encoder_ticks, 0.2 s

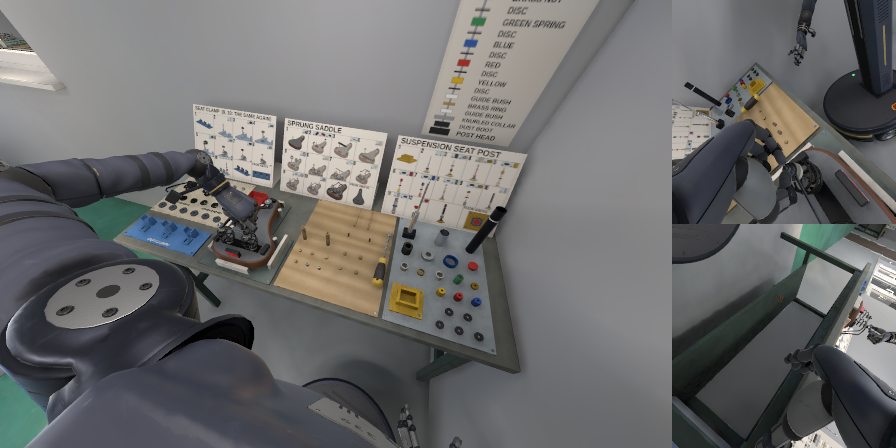R joints -50 12 -5 100 125 -31 135, 230 -163 702, 95 -2 -30, -5 98 -22, 96, tips 15 -12 123, 21 106 124, 4 106 125, -13 107 122, -28 104 102. L joints 68 93 -91 88 131 -73 -105, 345 499 923, 0 0 -100, -7 100 0, 3, tips 17 -33 106, 18 -58 108, 7 -45 63, -10 -42 56, -22 -42 51. Torso joints 739. Head 32 49. Camera 117 41 1448, 56 35 -75, 52 -85 0
1479,2185,1990,3183,3474,1695,3580,96,15,-12,123,21,106,124,4,106,125,-13,107,122,-28,104,102,2825,3111,1009,3053,3537,1221,849,3,17,-33,106,18,-58,108,7,-45,63,-10,-42,56,-22,-42,51,739,2407,2602

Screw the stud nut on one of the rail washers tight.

1480,2185,1990,3181,3474,1694,3580,96,15,-12,123,21,106,124,4,106,125,-13,107,122,-28,104,102,2831,3204,967,3153,3558,1447,1086,5,18,-33,106,17,-61,108,7,-44,68,-10,-41,60,-22,-42,53,739,2407,2602
